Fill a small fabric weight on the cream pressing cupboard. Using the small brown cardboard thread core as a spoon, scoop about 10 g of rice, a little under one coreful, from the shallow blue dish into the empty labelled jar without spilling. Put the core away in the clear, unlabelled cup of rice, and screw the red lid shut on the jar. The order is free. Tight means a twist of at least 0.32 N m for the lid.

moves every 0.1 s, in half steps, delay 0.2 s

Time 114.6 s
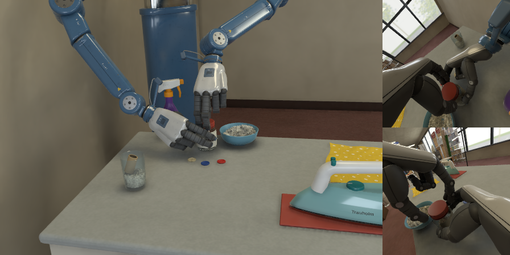C520 R510630589575557532539500408062t521524677i534608678m509608678r486561579l469560572e392517642 L510615588501600500521500598069t522480677i533390678m509390678r486443587l469444578e593514690

Ll501500503
L500494503t500499500r500500503
L501478504r500500503l501500502
L503458506t500501500i500498500m500498500r500500503
L514444512496500501500t500505500i500495500m500495500e535480499
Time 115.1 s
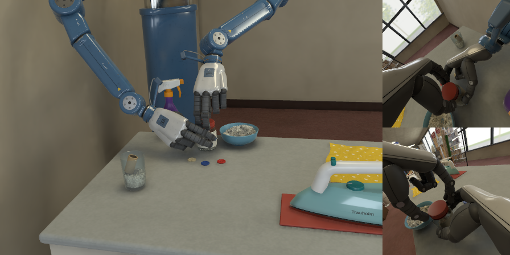C520 R510630589575557532539500408062t521524677i534608678m509608678r486561579l469560572e392517642 L510615588501600500521500598067t521478677i534390678m509390678r486443591l470445584e594514690

R501498504500498500500 L526442522493500501500t500507500i500493500m500493500
R497498508500488500500 L547440538489500503500
R494496514499476501500 L560438551484502504500
R490496515499468501500 L574438560480502505500t500501500e599498574
R493494518500466500500 L576438563479502507500e597496584
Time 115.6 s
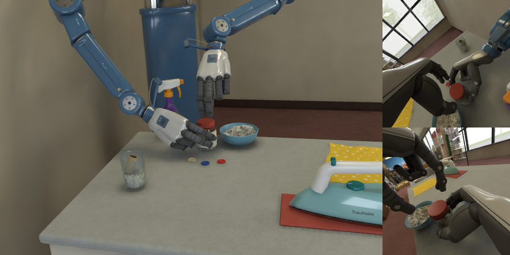C520 R510630589575557534542500409062t521524677i534608678m509608678r486561579l469560572e393516641 L514602592500600494521505598079t521483677i534384678m509383678r486443594l470444585e605512694

R492496521500464500500t502539491i499482497 L581438564479500507500e593492591
R494496522500464500500 L579438565479500507500e585490598
R497496523501466501500 L579438565477500505500e580488601
R499496525501466501500 L574442560480500505500
R501496527499468501500t504539491 L549462542487500504500
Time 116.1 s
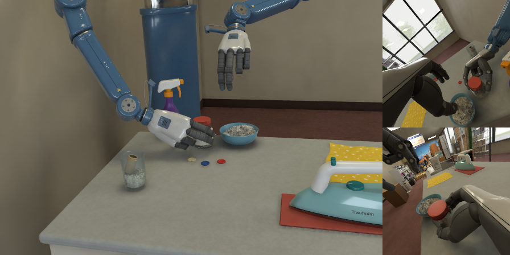C520 R507630595562557553565500424062t520524677i534607678m509608678r486561579l469560572e399511629 L533586605495597476521525595080t521485677i534383678m509383678r486443594l470444585e629511717

R502498526499470501500
R505500523500474500500 L501498504500502500500
R505500520500478500500t503530494i499486498m499486496
R503498514500486500500t501510499i500495499m500495499
Rt499500500i499500500m500501500
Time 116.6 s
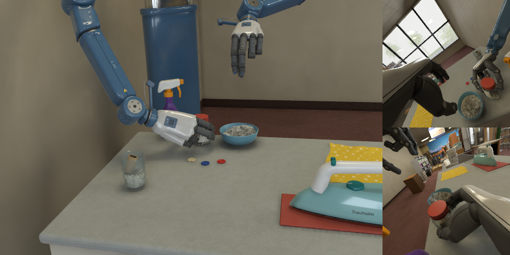C520 R506630601546558567582500443062t520524677i534607678m509608678r486561579l469560572e408510623 L543578613492594466520535592081t521485677i534383678m509383678r486443594l470444585e639510731

R503498506t499499500i500501500 L500498506
Rm500501500
Rt499500500i500501500
Rt499498500i500503500m500503500
Rt500494500i500507500m500507500r500498503l501498503
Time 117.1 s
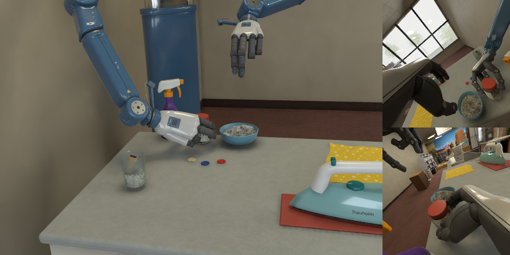C520 R506630603542558570586500449067t520521677i534609678m509610678r486561579l469560572e411510621 L543578612493594466520534592081t521485677i534383678m509383678r486443594l470444585e639510731

Rt501492500i500509500m500510500r500498505l500499505
Rt501492500i499509500m500510500r500496507l501497508
Ri499505500m500505500r500498508l500499505
Rr500500506l500500504
Rt501500500r500500506l500500502
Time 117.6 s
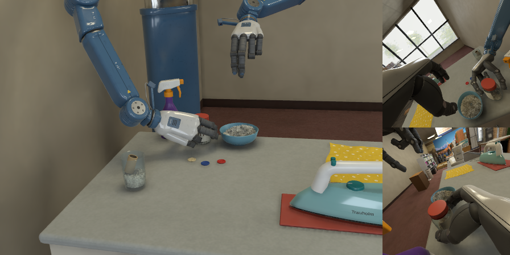C520 R506630603542557570586500448087t521513677i534620678m509621678r486557586l469557578e411510622 L543578612493594466520534592081t521485677i534383678m509383678r486443594l470444585e639510731

Rr500500503l501500502
Rr500500503l501500502
Rr500500502l501500502
Rl500499502
hold
R499496501t500499500i500501500l500499501
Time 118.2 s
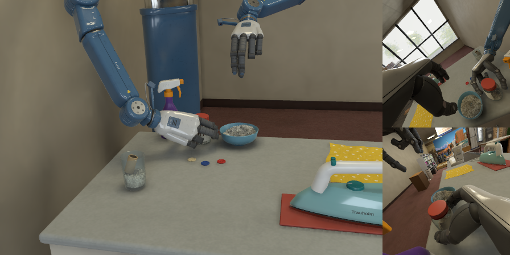C520 R506630603542558570586500448088t521512677i534621678m509622678r486557594l469557583e411510622 L543578612493594466520534592081t521485677i534383678m509383678r486443594l470444585e639510731

R489492486l501499501
R480484467
R474476453499502501500
R474468453496504504500t500498500i500502500m500502500
R476452451490508507500t500497500i500503500m500503500
R479436449486514511500i500503500
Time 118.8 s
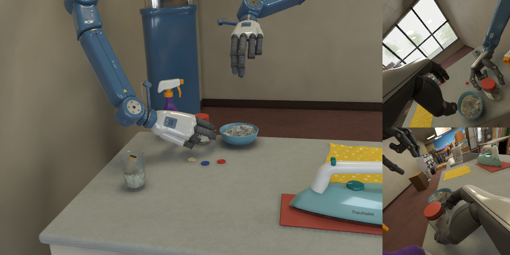C520 R503628597542558570585500448089t521511677i534622678m509622678r486557594l470555585e411508620 L543578612493594466520534592081t521485677i534383678m509383678r486443594l470444585e639510731

R480418447483518514500
R483408444478522515500
R484402446477524516500
R486408450477524516500
R492438469486514511500
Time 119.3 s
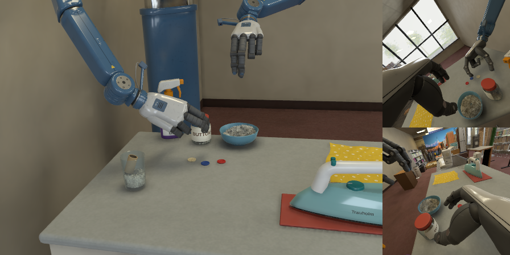C520 R497613582544570556578501438095t521509677i534625678m509625678r486557594l470555585e393490616 L543578612493594466520534592081t521485677i534383678m509383678r486443594l470444585e639510731

R497474489
hold
hold
hold
hold
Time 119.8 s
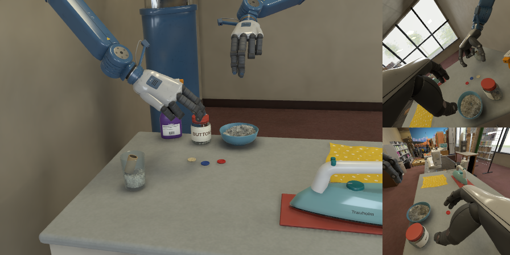C520 R495601574543579544571500429095t521509677i534625678m509625678r486557594l470555585e384477615 L543578612493594466520534592081t521485677i534383678m509383678r486443594l470444585e639510731

hold
L500500506
hold
L501500504
hold
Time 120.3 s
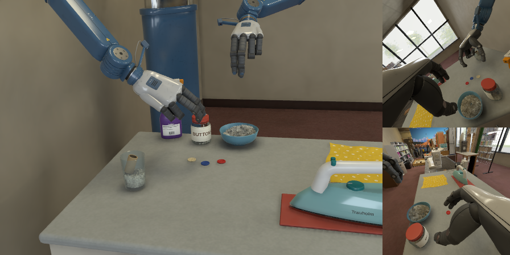C520 R495601574543579544571500430095t521509677i534625678m509625678r486557594l470555585e384477615 L543578612493594466520534592081t521485677i534383678m509383678r486443594l470444585e639510731

hold
hold
hold
hold
hold
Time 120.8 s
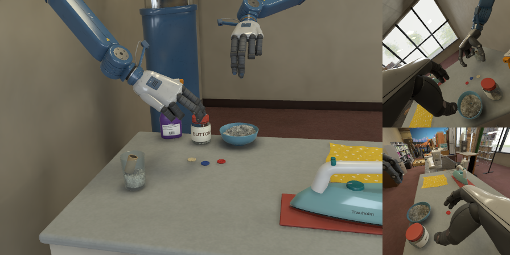C520 R495601574543579544571500430095t521509677i534625678m509625678r486557594l470555585e384478615 L543579612493594466520534592081t521485677i534383678m509383678r486443594l470444585e639510731

hold
hold
hold
hold
hold
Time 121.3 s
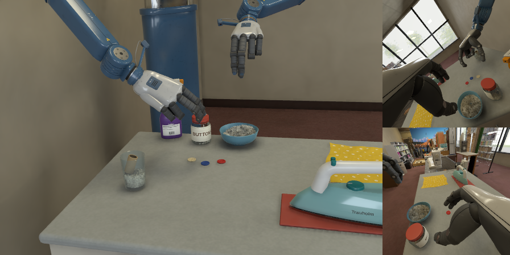C520 R495601574543579544571500430095t521509677i534625678m509625678r486557594l470555585e384478615 L543579613493594466520534592081t521485677i534383678m509383678r486443594l470444585e639510731

done
